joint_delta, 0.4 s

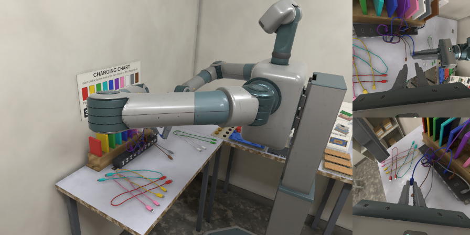R joints 80 34 -101 113 -97 39 28, 521 30 130, 1 63 -77, 76 -51 -41, 12. L joints 94 52 -104 122 -79 48 -117, 506 115 215, 0 -57 -82, 1 -82 57, 26. Torso joints 765. Base. Camera -51 961 733, 44 -80 -41, -86 -50 6

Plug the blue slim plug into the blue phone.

R393547619439680446023489 L470429494454461472533500 B500500500
